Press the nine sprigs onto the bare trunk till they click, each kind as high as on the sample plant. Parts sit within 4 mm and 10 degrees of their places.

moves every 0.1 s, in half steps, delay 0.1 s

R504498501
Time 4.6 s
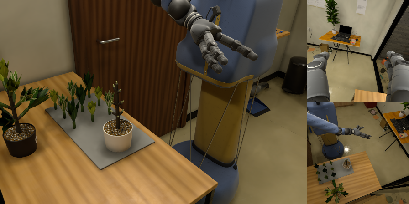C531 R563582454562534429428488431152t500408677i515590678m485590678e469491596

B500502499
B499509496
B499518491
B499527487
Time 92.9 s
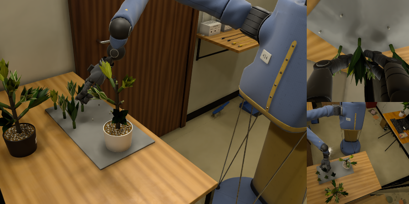C531 R424668534440580492513500401022t500479674i515524677m485522677e497557639

hold
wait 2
R500496500
hold
hold
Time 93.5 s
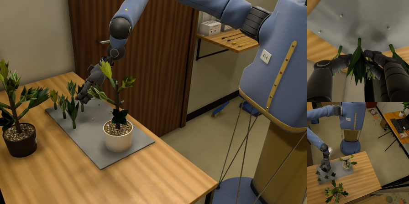C531 R424668534441580492513500401024t500477675i515524677m485522678e497557639

hold
R502488500
R502480500
R502472500
R502466498
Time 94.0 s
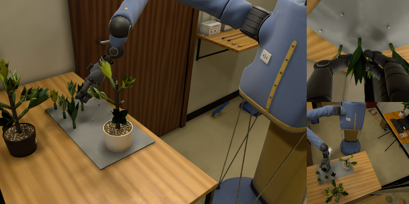C531 R424666535441580492513500401024t500477675i515525678m485522678e498556640

R507460497501492508500
R511456496500484514500
R522456491497476518500i500480493m500483493e524502552
R531458485499472522500
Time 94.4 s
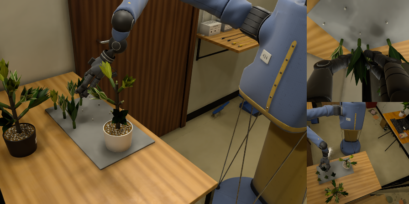C531 R425657534436576487521501402024t500477675i515525678m485522678e501554647

R540466476499470522500
R549476471497468520500
R554482468495468521500
R558484465495468521500e527540561
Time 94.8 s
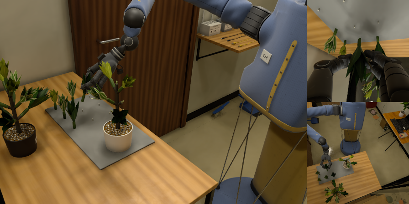C531 R434650528430565470543505410024t500477675i515525678m485522677e506559659

R561486459497468522500e524542554
R562484457494468523500e522552552
R563484457494470523500e524556554
R565484458494470523500e522560550
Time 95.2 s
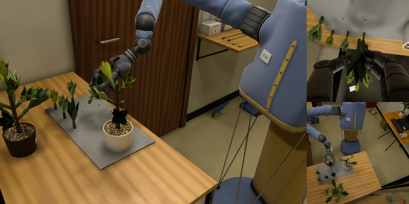C531 R449647518429550450563512423024t500477675i515525678m485522677e510566668

R567484458494470525500e521562546
R569482458492470527500e520560540
R573482461492472527500
R574482465494474527500
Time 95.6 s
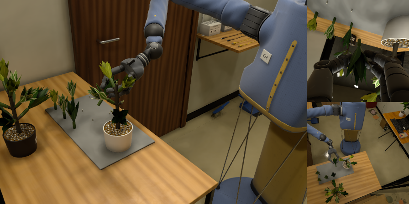C531 R461644510432537436573521435024t500477675i515525678m485522677e513577674

R574480465493474529500
R574480465493472529500
R574482469493474529500e503552509
R571482471494476527500
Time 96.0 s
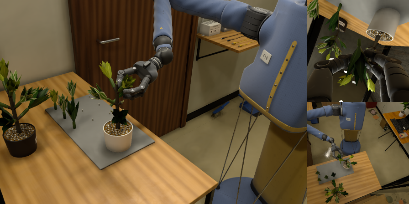C531 R478639503440521423578535449024t500477675i515525678m485522677e513588676

R561484473494480525500
R548488475495482521500
R534494479496486515500
R521498483498492510500
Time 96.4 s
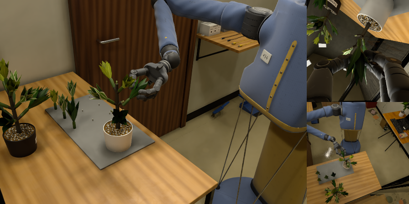C531 R490636497449509414578548459024t500477675i515525678m485522677e512595674

R512500490499496506500
hold
hold
hold
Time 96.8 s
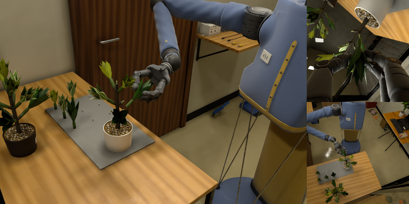C531 R491637496450507413577550460024t500477675i515525678m485522677e511596673

hold
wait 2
R503498496
hold
R502498498
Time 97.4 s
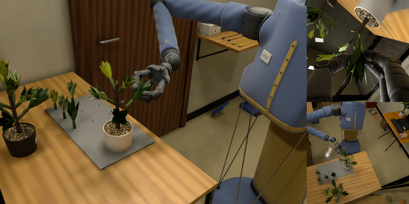C531 R491637495451507413577549460024t500477675i515525678m485522677e511596673

Ri500479492
hold
R502498498502500498500
R501498496505502497500
R499498494507504497500
R499498494507504497500e495476495
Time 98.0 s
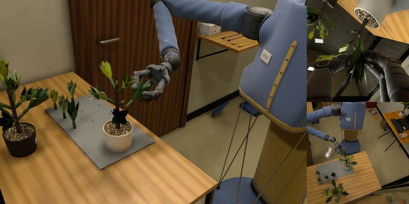C531 R491637495450510414578549460024t500477676i515525678m485522677e510594672

R499498494507504495500
R499498494507504495500
R499500496507502497500
R499500496504502499500
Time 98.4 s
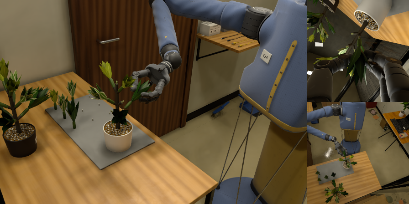C531 R490638494448516416578549460024t500477676i515525678m485522677e509590670

R499500496502500498500
R499500496
R499500496
R499500494
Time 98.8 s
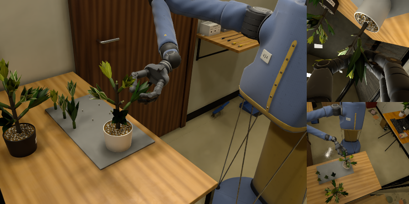C531 R489638494448517416578548461024t500477676i515525678m485522677e508589669

R499502494
R499502496
R499502496t500519493
R497502493
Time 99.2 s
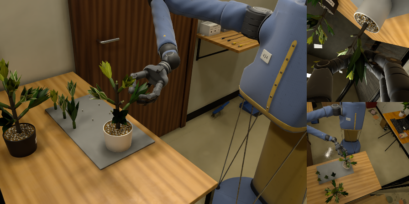C531 R488639493448517416578548461024t500477676i515524678m485522677e508589668

R499502494
R501502496
R502502498t500511496i500483494m500495499
R502502498t500502501i500492498m500501503
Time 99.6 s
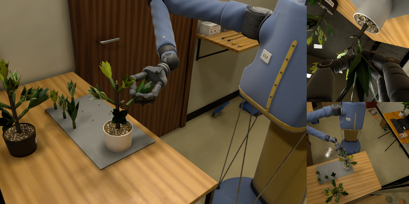C531 R487640492448517416578548461000t500489672i515514674m485507671e507590667

Rt500497503i500496500m500506504
Rt500499502i500495500m500504503
R502498498t500502500m500501501
Rt500504499m500498500
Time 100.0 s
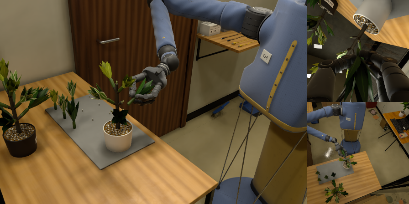C531 R487641492448517416578548461003t500486675i515511675m485511675e507590667

Rt500505499i500496499
R504496501i500495499m500498500
R506494503
R508492503t500505499i500494498m500498500
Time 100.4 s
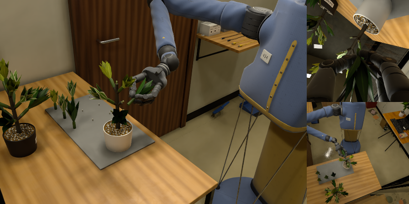C531 R487640492448517416578548461000t500487675i515511676m485509675e507590668

R510492504i500493498
R510492504m500498500
R510492504t500506498m500498500
R510492504i500492497
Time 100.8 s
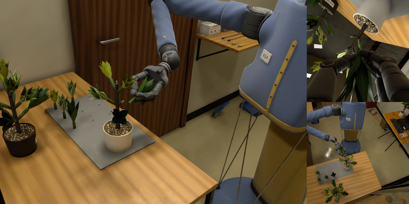C531 R489639493448517416578548461000t500488676i515511676m485507675e508590669

R508492503
R506492503t500506498m500499500
hold
R504498499t500507498i500491497
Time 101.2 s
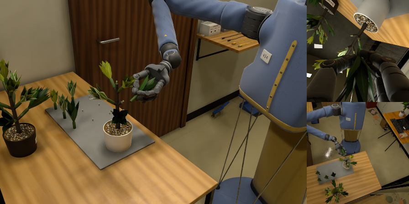C531 R489638494448517416578548461000t500488676i515511676m485506675e509590670

hold
Rm500498499
R508492503t500510495i500488495m500495498
R518484511502502498500t500513494i500486494m500493497
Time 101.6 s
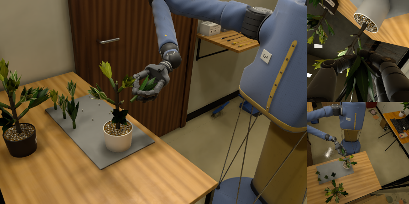C531 R490638494448517416578548461000t500489676i515512677m485506675e509590671

R522486503509502493500
R514500486516502486500i500485494m500495498e494448489
R505514470523502481500t500517492i500483493m500493497e478426460
R499526457530502478500t500519491i500481492m500492496e462402423
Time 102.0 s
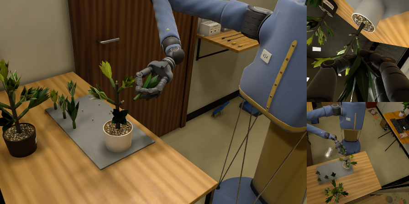C531 R493638494448527419581546464000t500489676i515511677m485504675e507579666

R496532447532502479500t500520490i500480491m500491496e452406397
R500538439534502479500e447432378
R502540436535502481500e446448366
R506540434535504481500e448464354
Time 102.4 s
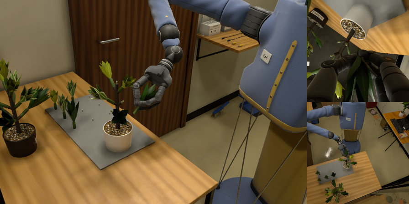C531 R492647482454552428587540473000t500489676i515511677m485502675e496565640

R511536431533506481500e453480349
R517534432531508481500e461490348
R521532434531510483500e472484348
R523528435529512482500e486470346
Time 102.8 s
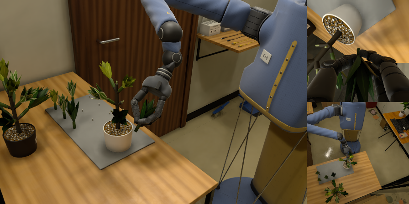C531 R494656468460573444592533478000t500489676i515511677m485502675e487561607

R525526433527514482500e498462348
R527524431527516482500
R525524429525518482500
R522522428522522479500
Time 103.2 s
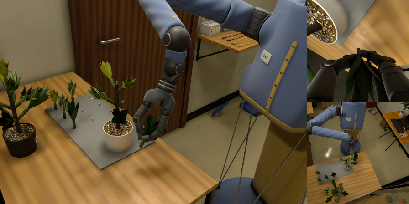C531 R499662454466587465593525474000t500489676i515511677m485502675e488554574

R515518432520524479500
R509516441520524479500e521498394
R504514448518524479500e532476404
R501512458517522480500e534472414
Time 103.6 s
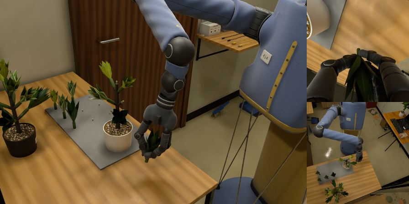C531 R501668439479597486590513458000t500489676i515511677m485502675e494552550

R499512467520520479500e533480420
R498510475520518477500e532486424
R497512481522516477500e536486425
R496514487522514477500e534500424
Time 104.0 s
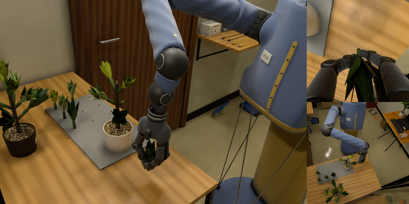C531 R501671434495600504585506447000t500489676i515511677m485502675e501547533

R498512489522514477500e534508424
R499510492520512479500e536506429
R499508494517510484500e532510436
R500506498514506488500e526514450
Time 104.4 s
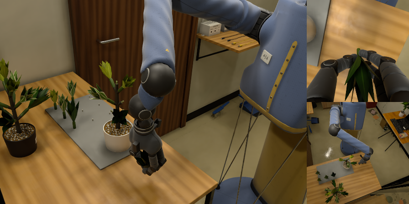C531 R500673432511598516580501440000t500489676i515511677m485502675e509548518

R502504498509504491500e523510457
R500500500505502497500
R502498500
hold
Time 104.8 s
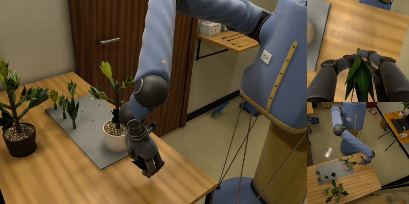C531 R500674432517596522579500438000t500489676i515511677m485502675e511548514

R502498500500500500500
Rt500516492i500484494m500494497
Rt500506497i500494498m500497499
Rt500499500i500501500m500501500
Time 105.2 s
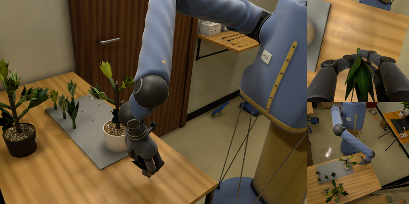C531 R500674432517596522579500438000t500489676i515511677m485502675e511549514

Rt500498500i500502500m500502500
Rt500497500i500503500m500504500
Rt500496500i500504500m500505500
Rt500488500i500513500m500517502
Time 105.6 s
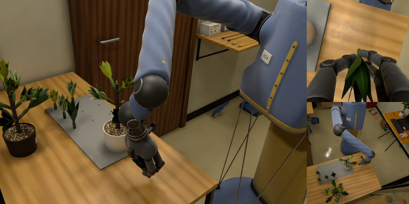C531 R500674432517596522579500438003t500485676i515515677m485506675e511549514

Rt500481500i500521501m500525503
Rt500476500i500526501m500530503
Rt500474500i500527501m500530501
Rt500474500i500527500m500529500
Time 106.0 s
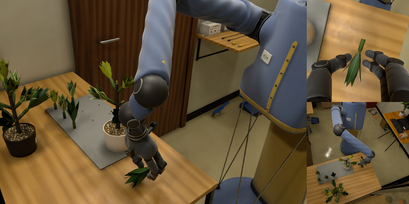C531 R500674432517596522579500438058t500459677i515541678m485537678e511549514

Rt500479500i500521500m500523500
Ri500511500
hold
hold
